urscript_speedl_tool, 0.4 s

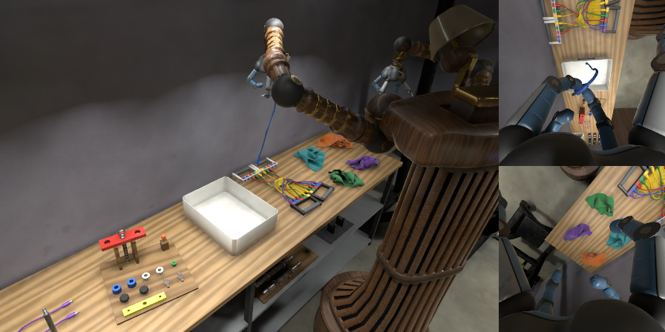R 787 643 1741, 0 100 0, -69 0 72, 163, tips 0 -148 155, 79 1 179, 0 35 132, -80 0 179. L 113 552 1476, 0 100 0, 100 1 -8, 163, tips 0 149 155, 14 1 177, 0 -34 132, -15 -1 178. Base. Camera 1170, 3 54 84, 100 -5 0

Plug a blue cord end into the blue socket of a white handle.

speedl(in_tool([0.001, 0.000, 0.000, 0.00, 0.00, 0.00]), a=5) # right
rq_move(43) # right
set_thumb([0.000, 0.000, 0.000]) # right
set_index([0.000, 0.000, 0.000]) # right
set_middle([0.000, 0.000, 0.000]) # right
set_ring([0.000, 0.000, 0.000]) # right
speedl(in_tool([0.000, -0.001, 0.000, 0.00, 0.00, 0.00]), a=5) # left
rq_move(42) # left
set_thumb([0.000, 0.000, 0.000]) # left
set_index([0.000, 0.000, 0.000]) # left
set_middle([0.000, 0.000, 0.000]) # left
set_ring([0.000, 0.000, 0.000]) # left
set_base([0.015, -0.030, 0.000])
